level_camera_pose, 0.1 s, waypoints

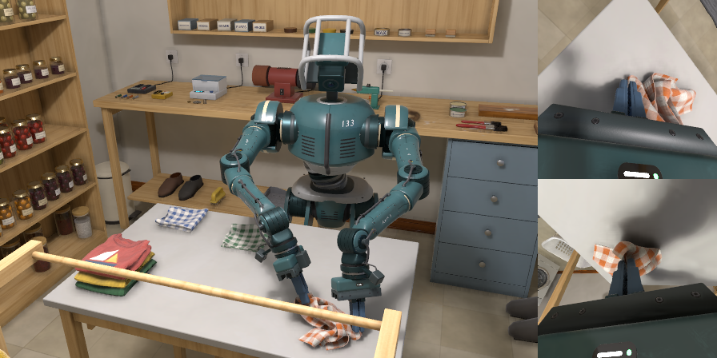R 74 795 1033, 36 87 -34, 35 21 91, 3. L 198 836 972, 4 91 -41, -97 -6 -24, 2. Base. Camera 1661, -1 41 91, 100 2 0
R518699508536587466535521591003 L550709493504591459403494476002 B500500500

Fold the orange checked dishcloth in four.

R518699508536587466535521591005 L550705494504591459403494477002 B499500500
